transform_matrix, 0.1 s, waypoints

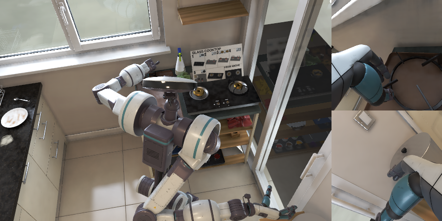R 82 -616 250, 95 -27 -17, -29 -95 -12, 119, tips 21 -14 152, 30 130 154, 6 130 155. L 668 642 65, -1 0 -100, -12 -99 0, 28, tips 21 -34 153, 30 -82 155, 6 -83 155. Base. Camera -701 -526 1660, 54 39 -74, 51 -86 -8
right matrix: 0.132 -0.291 0.948 0.082 -0.164 -0.949 -0.269 -0.616 0.978 -0.120 -0.173 0.250; gripper: 0.119; thumb: 0.021 -0.014 0.152; index: 0.030 0.130 0.154; middle: 0.006 0.130 0.155
left matrix: 0.993 -0.120 -0.007 0.668 -0.120 -0.993 -0.003 0.642 -0.006 0.004 -1.000 0.065; gripper: 0.028; thumb: 0.021 -0.034 0.153; index: 0.030 -0.082 0.155; middle: 0.006 -0.083 0.155
base: 0.000 0.000 0.000

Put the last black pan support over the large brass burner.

right matrix: 0.136 -0.291 0.947 0.082 -0.163 -0.949 -0.268 -0.615 0.977 -0.118 -0.176 0.250; thumb: 0.021 -0.013 0.152
left matrix: 0.993 -0.120 -0.005 0.669 -0.120 -0.993 -0.001 0.643 -0.005 0.002 -1.000 0.062; gripper: 0.029; thumb: 0.021 -0.033 0.153
